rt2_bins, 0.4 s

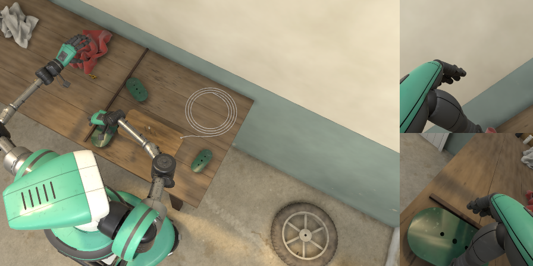R 368 263 45, -6 -1 -100, -5 100 0, 96, tips 15 -12 123, 21 106 124, 4 107 125, -12 107 121, -28 105 102. L 613 477 221, 75 -12 -65, -64 10 -76, 96, tips 15 12 123, 21 -106 124, 4 -106 125, -13 -107 122, -28 -104 102. Base. Camera 3 -422 1776, 31 14 -94, 49 -87 3

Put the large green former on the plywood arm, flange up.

0 124 117 118 128 128 124 0 128 128 128 128 128 128 128 128 128 128 128 128 128 128 128 128 128 128 128 128 128 0 128 128 128 128 128 128 128 128 128 128 128 128 128 128 128 128 128 128
